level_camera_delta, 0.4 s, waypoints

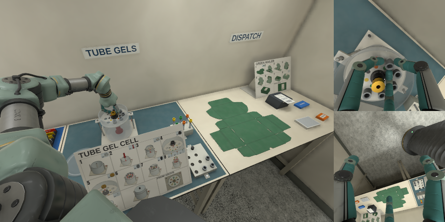R 541 204 -95, 0 100 0, -84 0 54, 142, tips 0 -82 147, 71 41 147, -71 41 147. L -321 530 636, -7 96 29, 6 -28 96, 27, tips 0 20 145, 19 -11 147, -19 -12 146. Base. Head 33 40. Camera 1550, 0 65 76, 100 0 0

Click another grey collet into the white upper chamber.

R500500500500500500500 L500490500500500500501t500501501i498501500m501501501
